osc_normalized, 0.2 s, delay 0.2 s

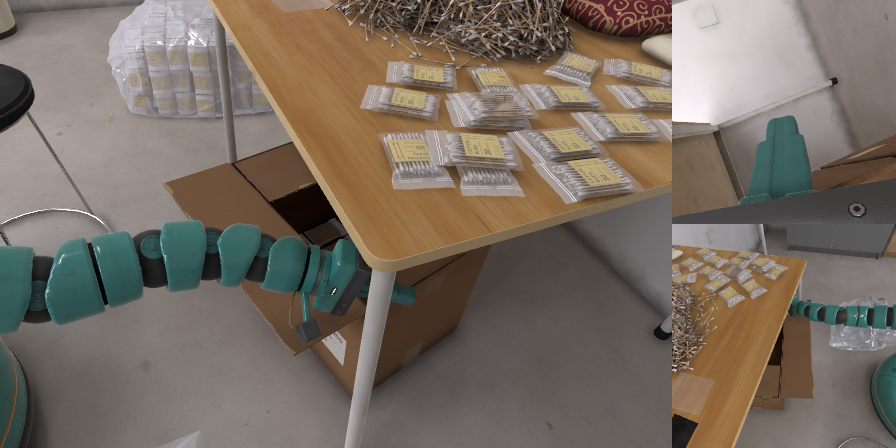R 461 -767 371, 34 -90 -27, -5 27 -96, 0. Camera 23 -804 900, 69 24 -69, 38 -92 6

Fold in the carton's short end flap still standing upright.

[0.000, 0.000, 0.000, 0.000, 0.000, 0.000, 1.00]
